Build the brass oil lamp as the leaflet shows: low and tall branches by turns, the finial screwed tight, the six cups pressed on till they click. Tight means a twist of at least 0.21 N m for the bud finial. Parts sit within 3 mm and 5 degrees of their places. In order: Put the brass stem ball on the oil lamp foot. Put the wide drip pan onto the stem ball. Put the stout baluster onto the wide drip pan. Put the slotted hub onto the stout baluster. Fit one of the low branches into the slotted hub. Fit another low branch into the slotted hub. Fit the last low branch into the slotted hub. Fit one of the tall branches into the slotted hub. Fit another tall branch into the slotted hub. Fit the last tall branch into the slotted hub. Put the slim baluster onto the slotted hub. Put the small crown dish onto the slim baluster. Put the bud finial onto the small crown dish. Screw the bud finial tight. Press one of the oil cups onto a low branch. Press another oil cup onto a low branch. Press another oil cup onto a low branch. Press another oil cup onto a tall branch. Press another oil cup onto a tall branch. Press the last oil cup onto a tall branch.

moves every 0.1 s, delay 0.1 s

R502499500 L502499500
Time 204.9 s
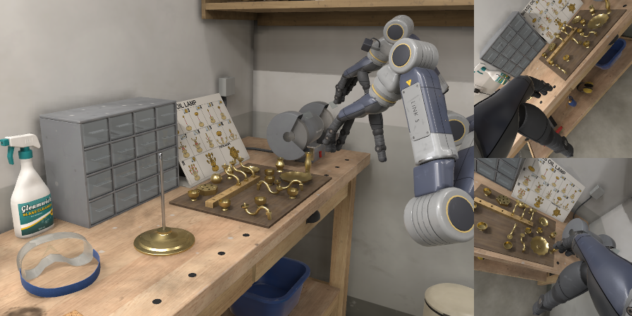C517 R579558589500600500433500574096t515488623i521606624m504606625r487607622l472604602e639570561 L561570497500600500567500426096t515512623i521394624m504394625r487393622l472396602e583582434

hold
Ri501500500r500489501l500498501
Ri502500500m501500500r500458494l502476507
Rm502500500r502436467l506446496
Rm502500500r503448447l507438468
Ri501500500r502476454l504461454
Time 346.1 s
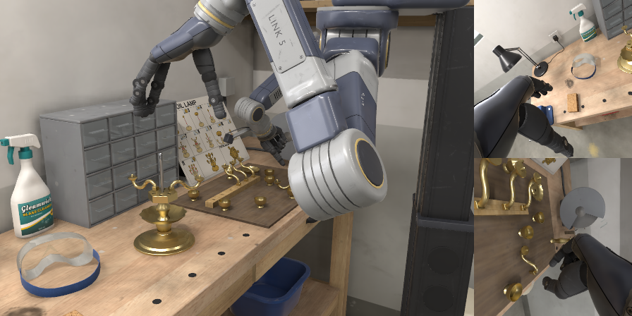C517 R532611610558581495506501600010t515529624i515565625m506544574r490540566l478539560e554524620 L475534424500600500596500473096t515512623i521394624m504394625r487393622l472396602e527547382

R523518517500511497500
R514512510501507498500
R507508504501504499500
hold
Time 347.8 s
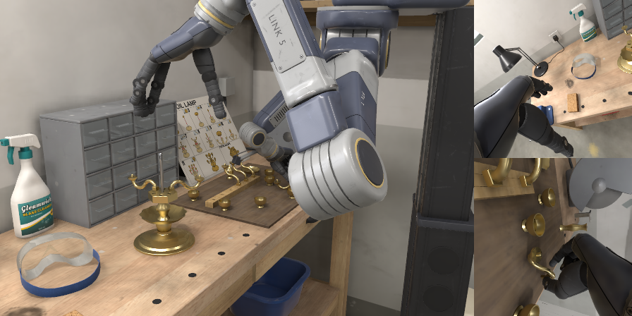C517 R539627615560579488520500598010t515529624i515565625m506544574r490540566l478539560e556534618 L475535424500600500596500473096t515512623i521394624m504394625r487393622l472396602e527547382

R501500500
Rt500504500i500495500
Ri501495500
R500499499t501504500i501494500
Rt500504500i501494500
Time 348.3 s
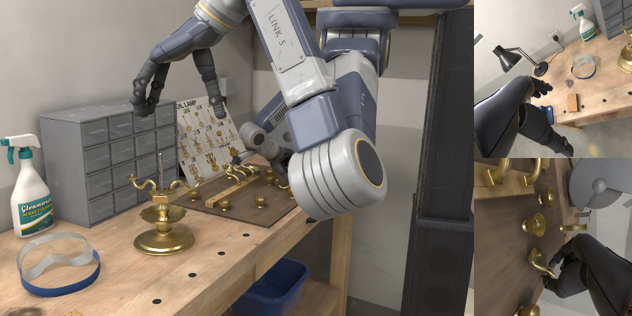C517 R539627615560579488520500598005t515532624i516561626m506544574r490540566l478539560e556534618 L475534424500600500596500473096t515512623i521394624m504394625r487393622l472396602e527547382

Rt500504500i500495500
Rt500504500i501494500
Rt500501500i500496500
Rt500506498i501493497m500500499r500500499l501500499
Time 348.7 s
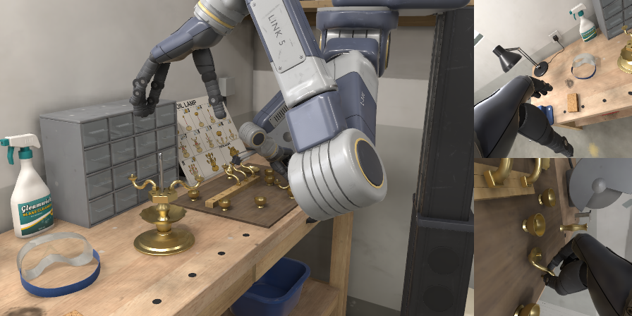C517 R539627615560579488520500598000t515535625i516556626m506544574r490540566l478539560e556534618 L475535424500600500596500473096t515512623i521394624m504394625r487393622l472396602e527547382

Rt501512495i502487494m500500497r500500497l501500497
Rt502518493i503484492
Rt502517494m500500497r500500497
Rm500500497r500500497l501501497
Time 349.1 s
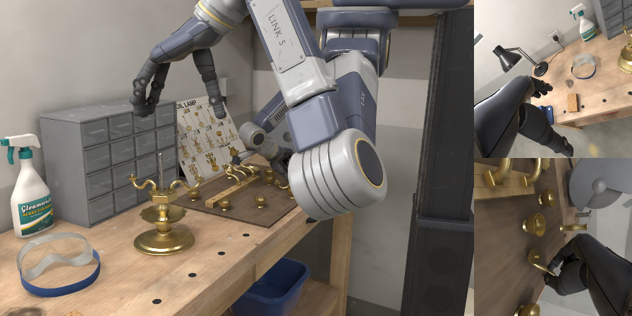C517 R539627615560579488520500598000t515536624i516554625m506544572r490540564l479539557e556534618 L475534424500600500596500473096t515512623i521394624m504394625r487393622l472396602e527547382

Rm500500497
Rm500500497r500500497
Rm500500497r500500497l500500498
hold
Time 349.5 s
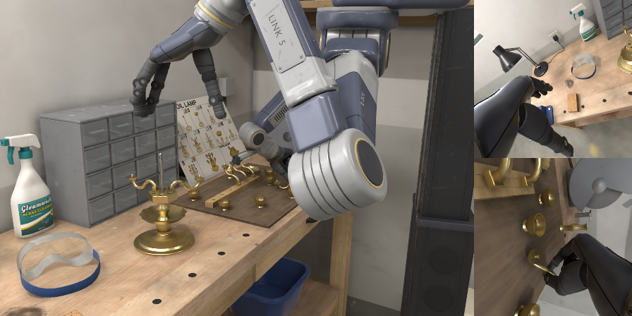C517 R539627615560579488520500598000t515536624i516554625m506544568r490540560l479540554e556534618 L475534424500600500596500473096t515512623i521394624m504394625r487393622l472396602e527547382

Rm500500497r500501497l500500498
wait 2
Rm500501498r499501499l500501499
hold
R501500499
R500500499m500500499r500501499l500501499
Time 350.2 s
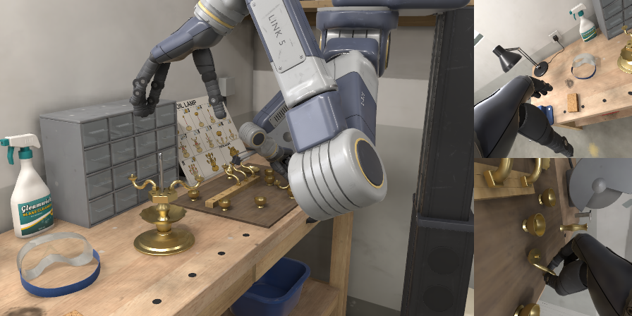C517 R539627615560579488520500598000t515536624i516554625m507545564r490541557l478541552e556534618 L475534424500600500596500473096t515512623i521394624m504394625r487393622l472396602e527547382

hold
hold
hold
R501493499
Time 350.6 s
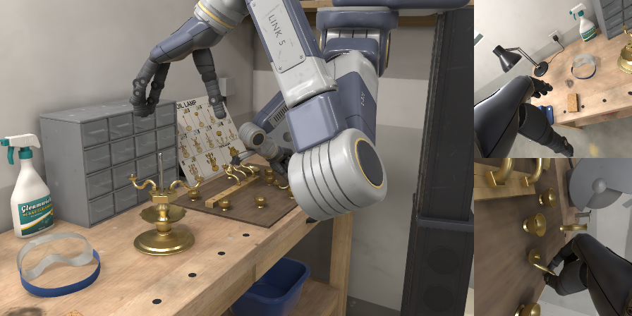C517 R539627614560579488520500598000t515536624i516554625m507545563r490542556l478542551e556535618 L475534424500600500596500473096t515512623i521394624m504394625r487393622l472396602e527547382

R500486496500499501500
R495481487500495501500
R490480474500492501500
R483478461500488502500e478494496
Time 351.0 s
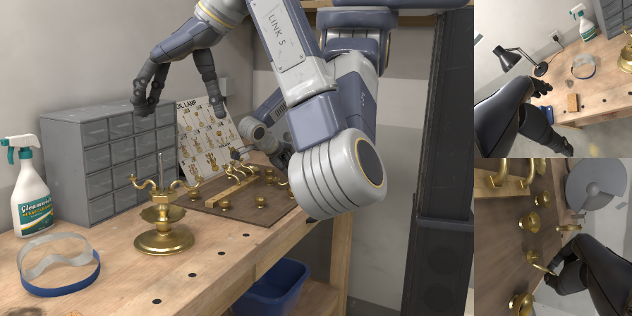C517 R536620609560580492513500599000t515536624i516554625m507545563r490542556l478542551e555532619 L475534424500600500596500473096t515512623i521394624m504394625r487393622l472396602e527547382

R479477452500485503500e469496492
R476477448499483503500e461497487
R476478447499482503500e447485480
R476478447499481503500e438476471
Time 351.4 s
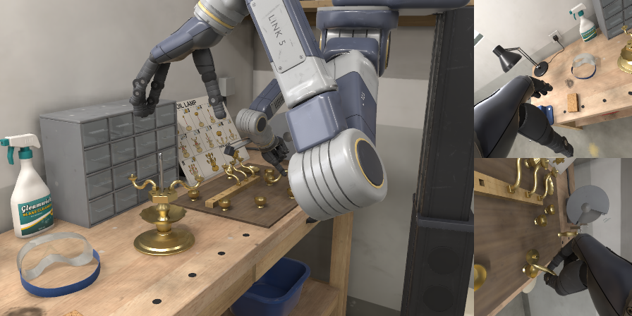C517 R526610587556583506487501599000t515536624i516554625m507545563r490542556l478542551e537528613 L475534424500600500596500473096t515512623i521394624m504394625r487393622l472396602e527547382

R476479447498481503500e440475463
R475480447497480503500e447475459
R474480448497479503500e453474454
R472480449497479503500e460475451
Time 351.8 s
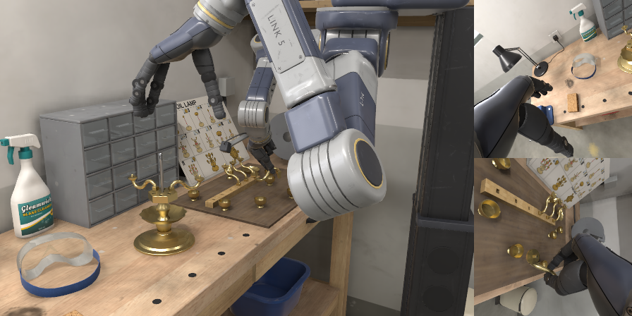C517 R514601564548586520457502590000t515536624i516554625m507545563r490542556l478542551e513517594 L475535424500600500596500473096t515512623i521394624m504394625r487393622l472396602e527547382

R470480451497479503500e471482457
R466481454496478503500e480488463
R464482457496478503500e485487468
R461482460496478503500e489486473
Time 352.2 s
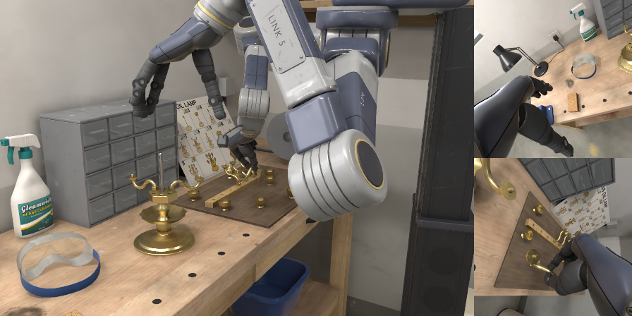C517 R499593543536588530430504571000t515536624i516554625m507545563r490542556l478542551e503510576 L475535424500600500596500473096t515512623i521394624m504394625r487393622l472396602e527547382

R458483462496479503500e492485477
R455484465496479502500e494486479
R453484467496479502500e496489483
R452485470496480502500e498490488
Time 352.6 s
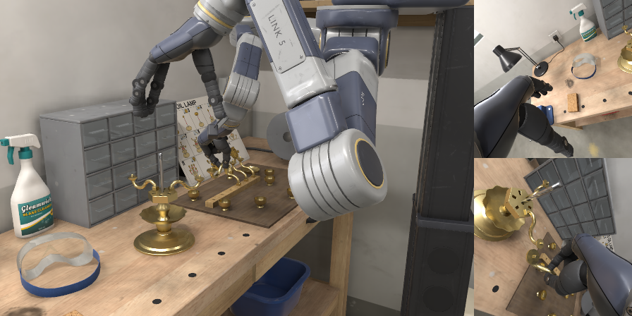C517 R479586526523591535411505545000t515536624i516554625m507545563r490542556l478542551e500504567 L475535424500600500596500473096t515512623i521394624m504394625r487393622l472396602e527547383

R450486472496481501500e498499491
R449488472496482501500e497504489
R451492473496483501500e497503487
R458500478496485501500e497506488
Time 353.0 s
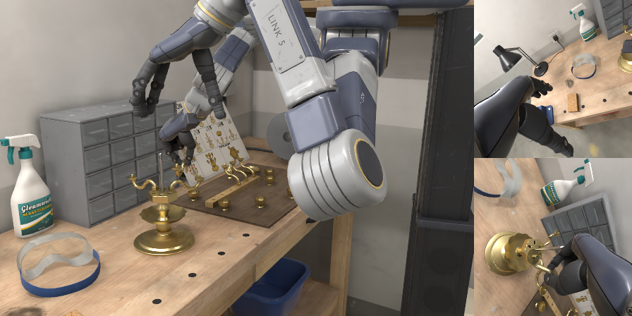C517 R457581513513593535402507519000t515536624i516554625m507545563r490542556l478542551e499504561 L475535424500600500596500473096t515512623i521394624m504394625r487393622l472396602e527547382

R468509483497488501500
R483519492498493501500
R496523500499496501500
R501519503
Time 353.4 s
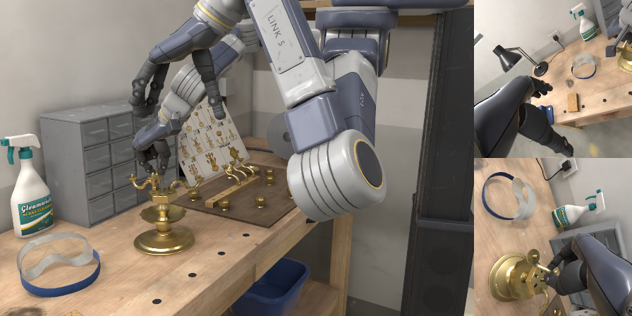C517 R447588507509594534400507506000t515536624i516554625m507545563r490542556l478542551e498509557 L475535424500600500596500473096t515512623i521394624m504394625r487393622l472396602e527547382

R502512503
R502505502
R501501501
hold
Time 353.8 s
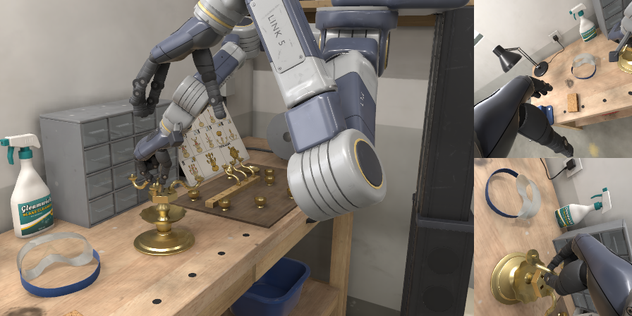C517 R447591508508594534400506506000t515536624i516554625m507545563r490542556l478542551e498511557 L475535424500600500596500473096t515512623i521394624m504394625r487393622l472396602e527547382

hold
hold
hold
R502499502
hold
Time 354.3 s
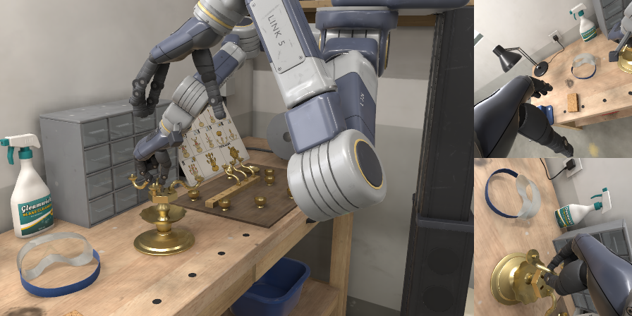C517 R447591508508594534400506506000t515536624i516554625m507545563r490542556l478542551e498512558 L475535424500600500596500473096t515512623i521394624m504394625r487393622l472396602e527547382

hold
hold
R500503501500502497500
R500506501501504495500e498505490
R501505500501503496500e499502491
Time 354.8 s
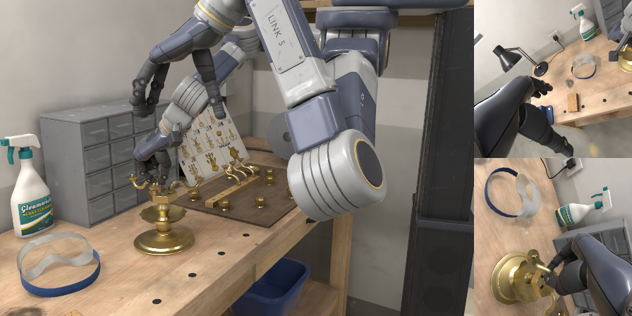C517 R447592508512593534401509508000t515536624i516554625m507545563r490542556l478542551e498513556 L475535424500600500596500473096t515512623i521394624m504394625r487393622l472396602e527547382

hold
R502499501
hold
hold
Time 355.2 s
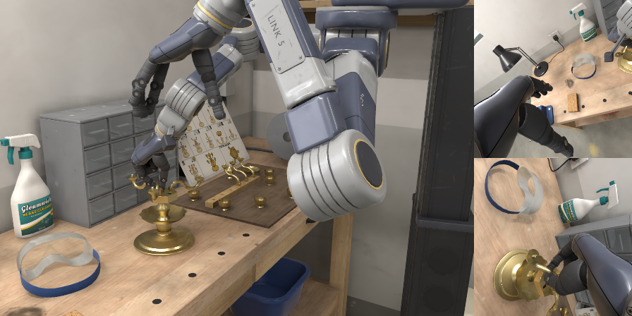C517 R447593508514593535401512510000t515536624i516554625m507545563r490542556l478542551e498513555 L475535424500600500596500473096t515512623i521394624m504394625r487393622l472396602e527547382

hold
hold
hold
R501500501
R501500501
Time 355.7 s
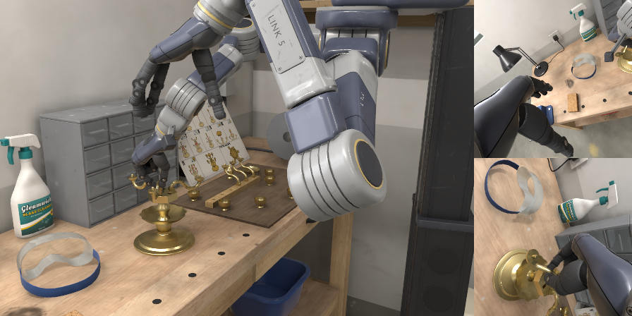C517 R447593508514593535401512510000t515536624i516554625m507545563r490542556l478542551e498513555 L475535424500600500596500473096t515512623i521394624m504394625r487393622l472396602e527547382

R501501501
hold
R502501500t503517494i503485494r500501500
R502501500
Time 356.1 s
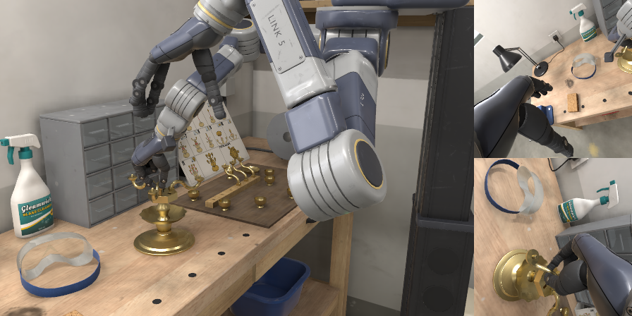C517 R447594508514593535401512510000t515536624i517554625m507545563r490542556l478542551e498513555 L475535424500600500596500473096t515512623i521394624m504394625r487393622l472396602e527547382

hold
R501499501
hold
hold
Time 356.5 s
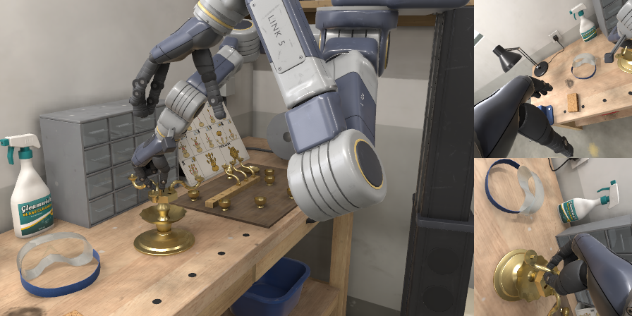C517 R447594508514593535401512510000t516537624i518555625m507545563r490543556l478542551e498513555 L475535424500600500596500473096t515512623i521394624m504394625r487393622l472396602e527547382

R502502501499501502500
R503505501498502504500
R503507502497503504500
R502506502497503504500
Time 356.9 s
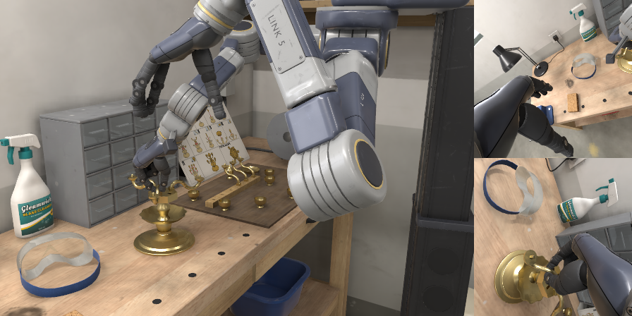C517 R447597508511594532401508512000t516537624i518555625m507545563r490543556l478542551e498515556 L475535424500600500596500473096t515512623i521394624m504394625r487393622l472396602e527547382

hold
hold
hold
R502501501t501508497i500492497
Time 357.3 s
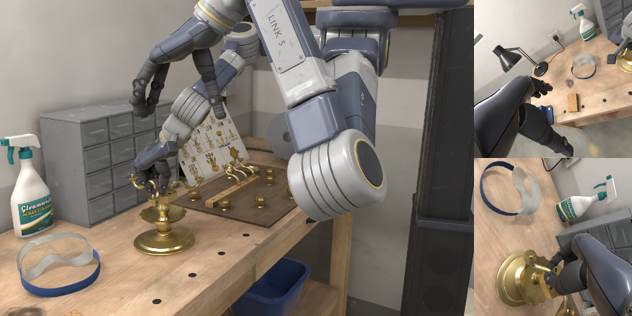C517 R447598508510595530401506513000t516537624i518555625m507545563r490543556l478542551e498515556 L475535424500600500596500473096t515512623i521394624m504394625r487393622l472396602e527547382

R502501501500500501500t501500500i500499500
Rt500498500i500502500
Rt500497500i500503500
R501499501t500496500i500504500
